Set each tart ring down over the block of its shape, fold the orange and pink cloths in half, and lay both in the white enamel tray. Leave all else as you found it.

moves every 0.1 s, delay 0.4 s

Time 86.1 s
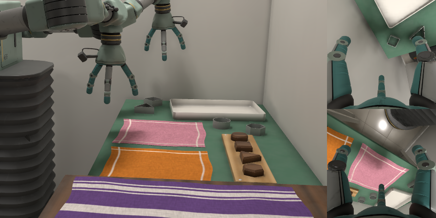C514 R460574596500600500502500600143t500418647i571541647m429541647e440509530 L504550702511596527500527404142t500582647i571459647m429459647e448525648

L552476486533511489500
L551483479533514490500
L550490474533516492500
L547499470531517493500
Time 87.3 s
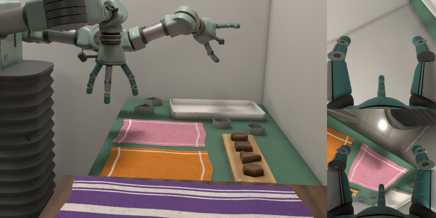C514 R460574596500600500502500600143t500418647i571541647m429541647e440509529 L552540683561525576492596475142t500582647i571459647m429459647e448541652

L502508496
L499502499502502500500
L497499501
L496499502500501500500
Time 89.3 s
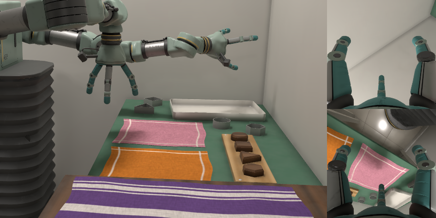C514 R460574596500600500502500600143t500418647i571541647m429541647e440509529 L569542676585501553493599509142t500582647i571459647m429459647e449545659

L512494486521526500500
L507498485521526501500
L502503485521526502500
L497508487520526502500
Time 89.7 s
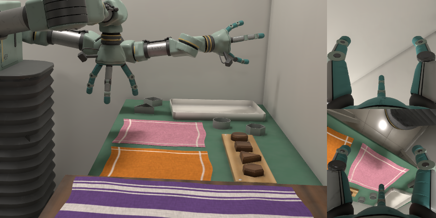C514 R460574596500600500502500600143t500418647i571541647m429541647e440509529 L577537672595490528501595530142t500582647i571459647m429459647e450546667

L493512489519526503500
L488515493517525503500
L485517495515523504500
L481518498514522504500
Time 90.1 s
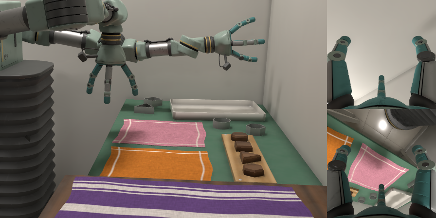C514 R460574596500600500502500600143t500418647i571541647m429541647e440509529 L580538666599488496512586550142t500582647i571459647m429459647e451546676

L479518500512520504500
L478516502510518504500
L478515503508516504500
L478512504507515503500
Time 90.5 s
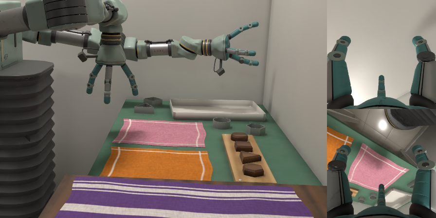C514 R460574597500600500502500600143t500418647i571541647m429541647e440509529 L578544663594495468525576561142t500582647i571459647m429459647e451546685

L480510504506513503500
L482508504504510502500
L484505503503508502500
L487504501502506501500
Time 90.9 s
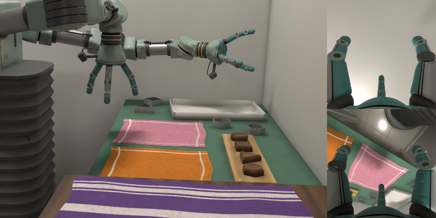C514 R460574597500600500502500600143t500418647i571541647m429541647e440509529 L572551664586503450534570563142t500582647i571459647m429459647e450547693

L490501501
hold
hold
hold
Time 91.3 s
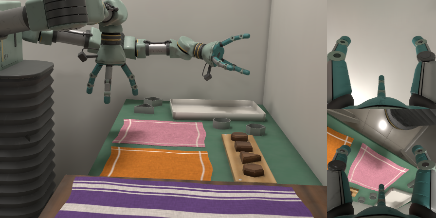C514 R460574597500600500502500600143t500418647i571541647m429541647e440509529 L567554665580507441539568562142t500582647i571459647m429459647e449546696

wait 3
L495497496502501500500
L493496490505503499500
L488494480511508498500
L483493470517513496500
L477494462524519495500
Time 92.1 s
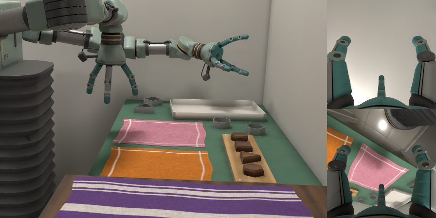C514 R460574597500600500502500600143t500418647i571541647m429541647e440509529 L567554665580508440540568562142t500582647i571459647m429459647e449546696

L470499456530523495500
L464505454535527495500
L457513457540530496500
L452521466543532498500
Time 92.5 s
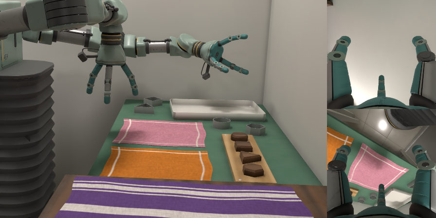C514 R460574597500600500502500600143t500418647i571541647m429541647e440509529 L564553658574514434549558566142t500582647i571459647m429459647e449544696

L449528478546533500500
L448532493547532502500
L448533508547530505500
L450532522545527507500
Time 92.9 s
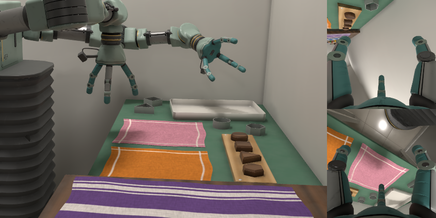C514 R460574597500600500502500600143t500418647i571541647m429541647e440509529 L552557643553539424573526564142t500582647i571459647m429459647e450537696

L454528533543524509500
L458522540539521510500
L463515542535517510500
L468509540530513510500
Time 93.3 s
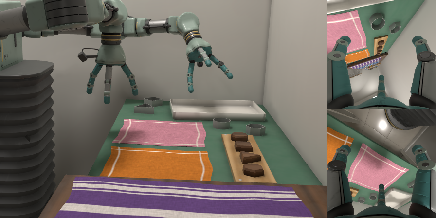C514 R460574596500600500502500600143t500418647i571541647m429541647e440509529 L534569642527577442592498539142t500582647i571459647m429459647e451528696

L474505536525509509500e501490492
L480502528519506507500
L486500519513504505500
L492499510
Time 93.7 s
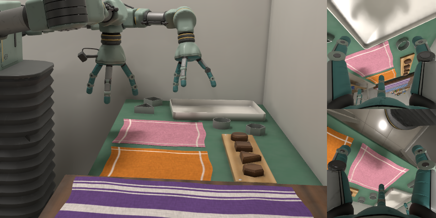C514 R460574597500600500502500600143t500418647i571541647m429541647e440509530 L521578657509597478599494514142t500582647i571459647m429459647e450520697

hold
hold
hold
hold
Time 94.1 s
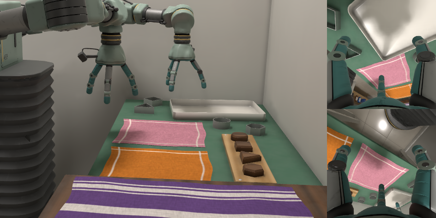C514 R460574597500600500502500600143t500418647i571541647m429541647e440509530 L515579667501600499600499506142t500582647i571459647m429459647e450518696

hold
L497498500
L496498500
hold
L497498500
hold
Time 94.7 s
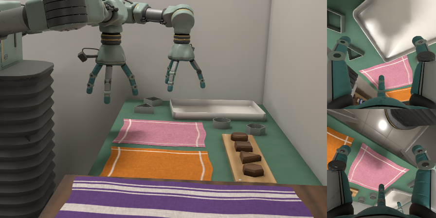C514 R460574597500600500502500600143t500418647i571541647m429541647e440509530 L515579667500600500600500505142t500582647i571459647m429459647e450517696

hold
hold
B502497497
B509491488
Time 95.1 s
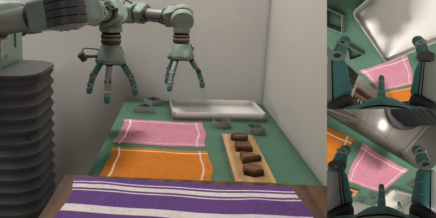C514 R460574597500600500502500600143t500418647i571541647m429541647e440509529 L515578667500600500600500505142t500582647i571459647m429459647e450517697

B518481476
B526471464
B533463455
B538457447
R498498499 B541452442
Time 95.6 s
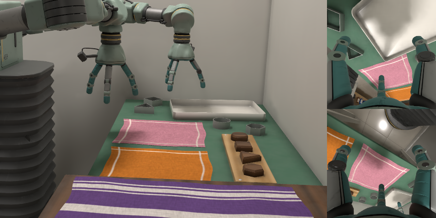C514 R461573593500600499504501600143t500418647i571541647m429541647e440509523 L517578662501600499600499503142t500582647i571459647m429459647e456517689

B542450439
B542451440
B540453443
B536458448
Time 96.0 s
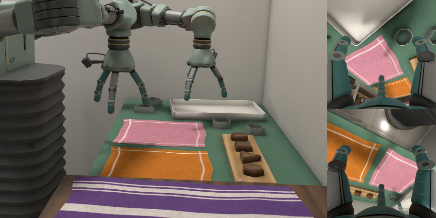C514 R471574560500600500518500598143t500418647i571541647m429541647e438510492 L535579621500600500599500489142t500582647i571459647m429459647e479517655

B531465456
B524473466
B516482478
B507492490
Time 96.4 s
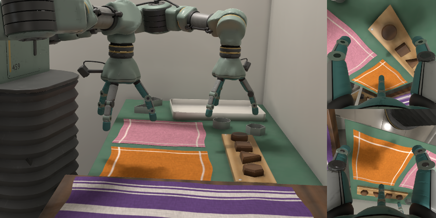C514 R474574519500600500534500594143t500418647i571541647m429541647e431509459 L548579568500600500596500473142t500582647i571459647m429459647e498517613

hold
hold
hold
hold
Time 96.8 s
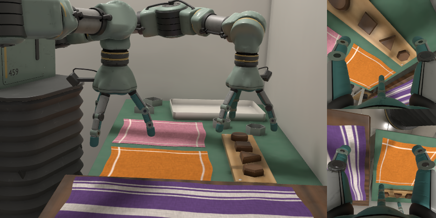C514 R473574498500600501542500591143t500418647i571541647m429541647e427509446 L551578540500600500593500464142t500582647i571459647m429459647e504517595

hold
hold
hold
hold
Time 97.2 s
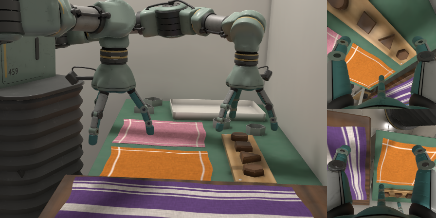C514 R472573499500600500542500591143t500418647i571541647m429541647e427509446 L551578542500600499593500464142t500582647i571459647m429459647e504517594

hold
hold
hold
L493499513500501500500t500497500i497502500m503502500
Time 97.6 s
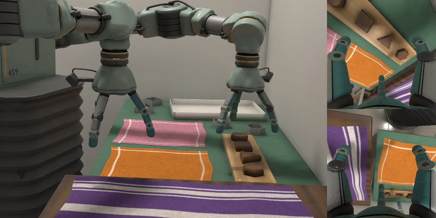C514 R473574498500600500542500591143t500418647i571541647m429541647e427509446 L551579540500600500593500464142t500582647i571459647m429459647e504517594

L487500529500502500500t500488500i490506500m510506500
L480500551500504500500t500488500i490506500m510506500
L474502566500506500500t500490500i490505500m510505500
L470502575500507500500t500493500i491505500m509505500
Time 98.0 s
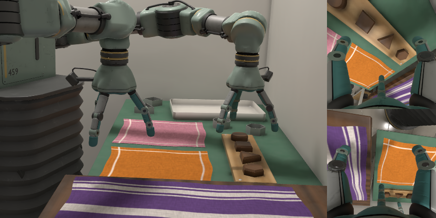C514 R473574499500600500542500591143t500418647i571541647m429541647e427509446 L551578541500600500593500464142t500582647i571459647m429459647e504517595

L468502578500507500500t500495500i490505500m510506500
L467502578500507501500t500495500i491506500m509506500
L466502578500507501500t500494500i491506500m509506500
L466502577500507501500t500493500i497502500m504502500
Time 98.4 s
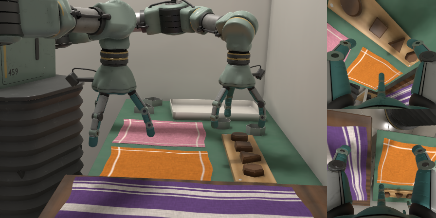C514 R473574499500600500542500591143t500418647i571541647m429541647e427509446 L546579558501600500591499460120t500569647i559466647m441466647e505516620

L466502577501507501500t500492500i496502500m504502500
L467502577501507501500t500492500
L466502577501507501500t500497500i490505499m510505499
L466502577500507500500t500501500i499501500m501501500
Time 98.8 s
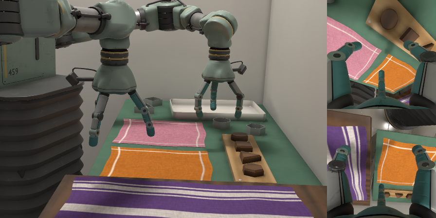C514 R473574499500600500542500591143t500418647i571541647m429541647e427509446 L536580584501600499588499452098t500561647i548473647m452473647e498516649

L466502577500507500500t500498500
L466502577500507500500
L466502577501507501500m498499500
L465502576501507501500
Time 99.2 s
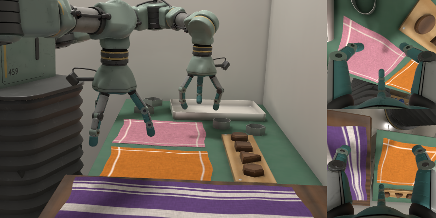C514 R473574499500600500542500591143t500418647i571541647m429541647e427509446 L526581611500600500584500445085t500554647i542475647m458475647e484519672

L465503576501507501500
L466503576501507500500
L466503577501507500500
L466504577501507500500e442521517
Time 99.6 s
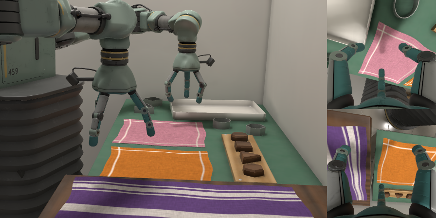C514 R473574499500600500542500591143t500418647i571541647m429541647e427510446 L516583638500600499579499438087t500552647i545474647m455474647e464527690

L466505577501507500500e444515513
L467505575501507500500e450511509
L468505572501507501500e457505506
L473504561501506501500
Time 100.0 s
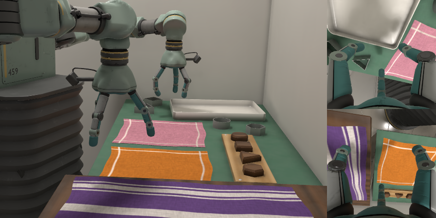C514 R473574499500600500542500591143t500418647i571541647m429541647e427510446 L506584664500600499574499432087t500552647i545474647m455474647e442536700

L479503546501505500500
L487502526
L493500512
hold
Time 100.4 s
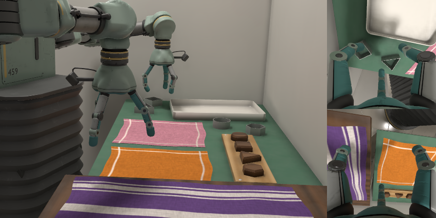C514 R473574499500600500542500591143t500418647i571541647m429541647e427510446 L496586690500600500568500427087t500552647i545474647m455474647e426539703

hold
L499498499500500500500
hold
L498504500t500496500i496502500m504502500
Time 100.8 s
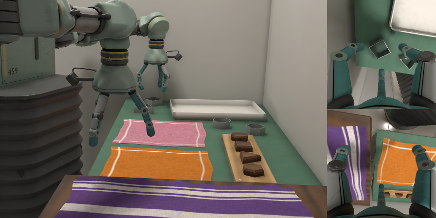C514 R473574499500600500542500591143t500418647i571541647m429541647e427510446 L492587699500600500566500425087t500552647i545474647m455474647e422539704

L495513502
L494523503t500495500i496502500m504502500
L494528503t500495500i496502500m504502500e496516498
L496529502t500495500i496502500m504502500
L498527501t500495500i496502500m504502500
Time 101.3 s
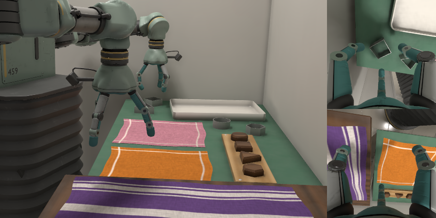C514 R473574499500600500542500591143t500418647i571541647m429541647e427510446 L492589700500600500565500424082t500549647i543476647m457476647e422539704

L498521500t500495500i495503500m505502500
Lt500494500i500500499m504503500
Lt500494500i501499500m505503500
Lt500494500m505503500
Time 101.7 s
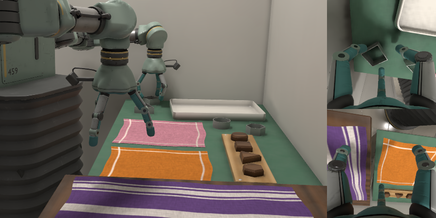C514 R473574499500600500542500591143t500418647i571541647m429541647e427510446 L491599701500600500566500424072t500543647i539478647m461478647e420544703

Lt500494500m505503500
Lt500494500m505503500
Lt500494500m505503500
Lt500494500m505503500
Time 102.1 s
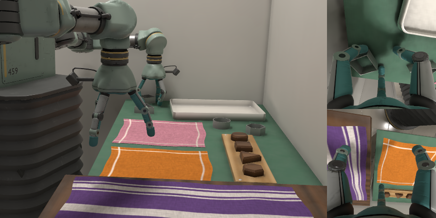C514 R473574499500600500542500591143t500418647i571541647m429541647e427510446 L490602701500600500566500425063t500536647i538478647m466481647e420545703

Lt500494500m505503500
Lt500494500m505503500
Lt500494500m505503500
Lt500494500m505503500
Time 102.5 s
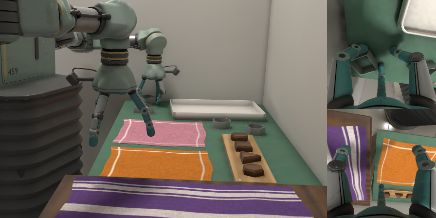C514 R473574499500600500542500591143t500418647i571541647m429541647e427510446 L490602701500600500566500425054t500529647i538478647m472484647e420545703

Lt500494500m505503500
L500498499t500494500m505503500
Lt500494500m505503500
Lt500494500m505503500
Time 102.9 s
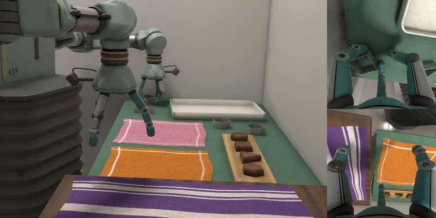C514 R473574499500600500542500591143t500418647i571541647m429541647e427510446 L490602701500600500566500425045t500521647i538478647m478487647e420545703

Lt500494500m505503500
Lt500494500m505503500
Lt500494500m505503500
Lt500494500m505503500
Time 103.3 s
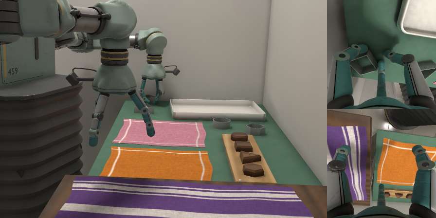C514 R473574499500600500542500591143t500418647i571541647m429541647e427510446 L491602701500600500566500425035t500514647i538478647m484491647e420545703

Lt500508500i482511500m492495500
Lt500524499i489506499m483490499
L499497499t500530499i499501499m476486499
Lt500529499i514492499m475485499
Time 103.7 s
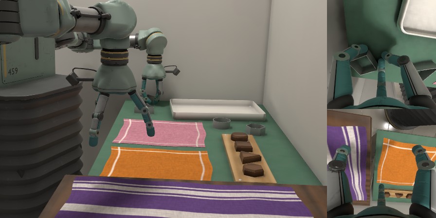C514 R473574499500600500542500591143t500418647i571541647m429541647e427510446 L491602701500600500566500425026t500507647i538478647m489494647e420545703

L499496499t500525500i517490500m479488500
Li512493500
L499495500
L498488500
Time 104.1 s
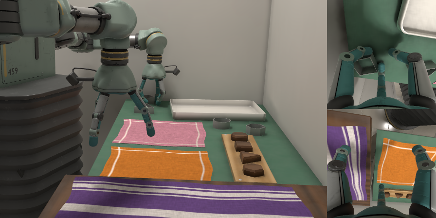C514 R473574499500600500542500591143t500418647i571541647m429541647e427510446 L491602700500600500566500425058t500536647i533481647m468482647e420545703

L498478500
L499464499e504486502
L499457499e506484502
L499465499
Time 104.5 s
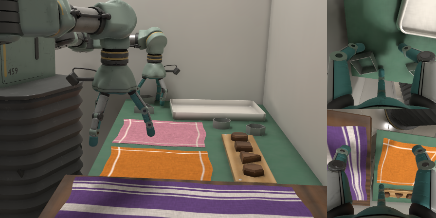C514 R473574499500600500542500591143t500418647i571541647m429541647e427510446 L491601701500600500566500425087t500552647i545474647m455474647e420544703

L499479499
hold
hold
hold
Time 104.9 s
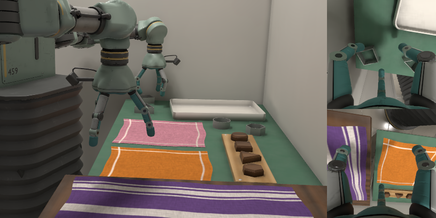C514 R473574499500600500542500591143t500418647i571541647m429541647e427510446 L491589701500600500566500425087t500552647i545474647m455474647e421540704

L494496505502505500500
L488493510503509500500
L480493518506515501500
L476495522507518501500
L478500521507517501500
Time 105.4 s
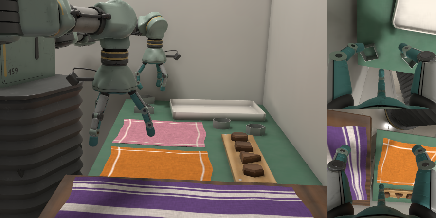C514 R473574499500600500542500591143t500418647i571541647m429541647e427510446 L491587701500600500565500424087t500552647i545474647m455474647e421539704

L482504517505514501500e483500499
L489504510503509501500
hold
L498500501501501500500
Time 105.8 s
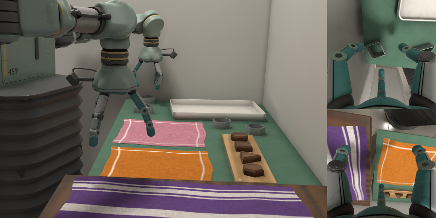C514 R473574499500600500542500591143t500418647i571541647m429541647e427510446 L485586707500600507552506415087t500552647i545474647m455474647e414535704

hold
hold
hold
L501508499t500495500i496503500m504502500
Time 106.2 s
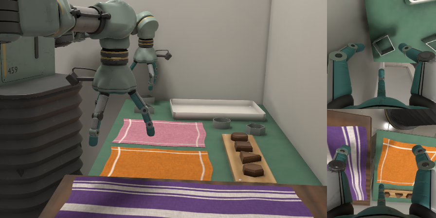C514 R473574499500600500542500591143t500418647i571541647m429541647e427509446 L482587711500600510543509410087t500552647i545474647m455474647e412536704

L503518498
L504527498500499500500i496503500m504502500
L503529499t500495500i495502500m504503500
L501528499t500495500i495502500m504503500e504515499
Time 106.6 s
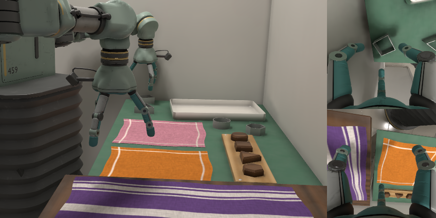C514 R473574499500600500542500591143t500418647i571541647m429541647e427509446 L482588711500599510543509410086t500551647i544474647m456474647e412536704

L500524499t500495500i495502500m504503500e503514499
L499516499t500495500i496503500m504502500e502511499
Lt500494500i496503500m505502500
Lt500494500i496503500m505502500
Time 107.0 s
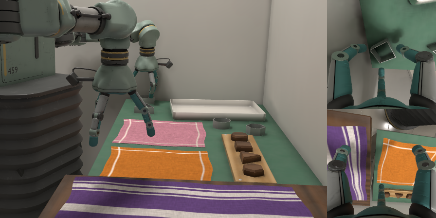C514 R473574499500600500542500591143t500418647i571541647m429541647e427509446 L483597710500599510544509411074t500544647i539478647m460477647e413540704

Lt500494500i496502500m505502500
Lt500494500i496502500m504503500
Lt500494500i495502500m500501500
Lt500498499i498501499m502501499
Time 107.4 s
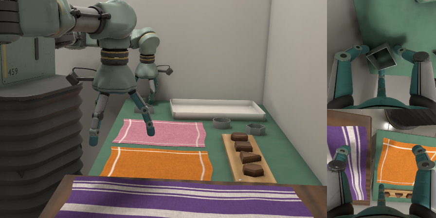C514 R473573499500600500542500591143t500418647i571541647m429541647e427510446 L483602710500599510544509411062t500538647i534481647m465480647e413542703

Lt500494498i493504498m508504498
Lt500490497i488507496m516508496
Lt500488496i484509495m518510495
L499491499
